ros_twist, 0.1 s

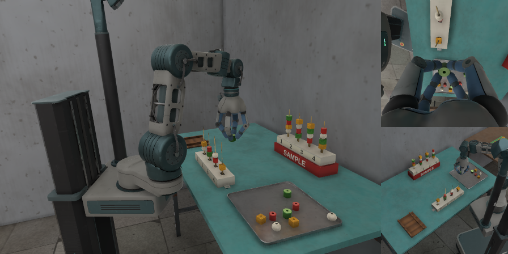R 415 162 231, 0 0 -100, 94 -33 0, 23, tips 0 -21 157, 20 0 156, 0 21 156, -22 0 157. Base. Camera 354 -828 574, -10 95 -29, 99 9 -6

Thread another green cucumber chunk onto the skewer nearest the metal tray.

twist: {linear: {x: -0.108, y: 0.089, z: 0.061}, angular: {x: 0.00, y: 0.00, z: 0.00}}
gripper: {position: 0.009}
thumb: {thumb_x: 0.000, thumb_y: 0.000, thumb_z: 0.000}
index: {index_x: 0.000, index_y: 0.000, index_z: 0.000}
middle: {middle_x: 0.000, middle_y: 0.000, middle_z: 0.000}
ring: {ring_x: 0.000, ring_y: 0.000, ring_z: 0.000}
cmd_vel: {linear: {x: 0.000, y: 0.000}, angular: {z: 0.00}}
